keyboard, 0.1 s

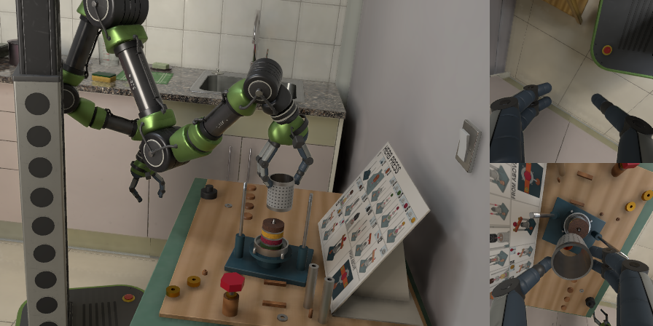R 126 458 1134, -1 100 0, -96 0 -30, 52, tips 0 -35 145, 12 34 147, -12 34 147. L -281 860 1853, 23 97 8, -92 25 -30, 59, tips 0 39 145, 12 -37 146, -12 -37 146. Base. Camera 1500, 3 35 94, 100 -9 0

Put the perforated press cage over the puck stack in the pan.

R> a1 f3 s6 x15
